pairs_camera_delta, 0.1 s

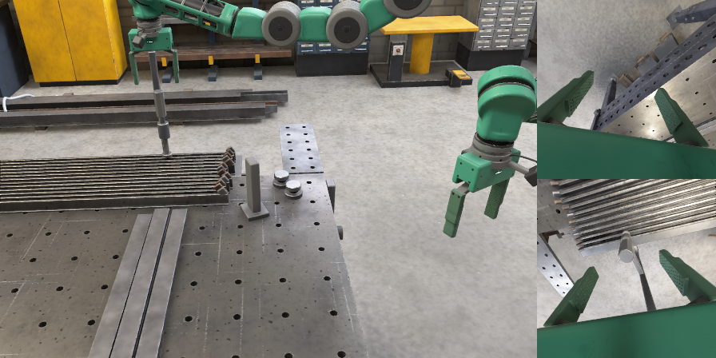R -322 -289 1443, 2 86 50, -100 5 -4, 104. L 376 75 926, -2 86 51, -85 26 -46, 104. Base. Camera 1636, -3 -86 -50

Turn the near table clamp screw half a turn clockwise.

R: position x=+0 y=+21 z=+9 rotation rx=+0.0 ry=+0.9 rz=+0.5 grip=-40 | base forward=+0 left=+0 turn_left=+0.0
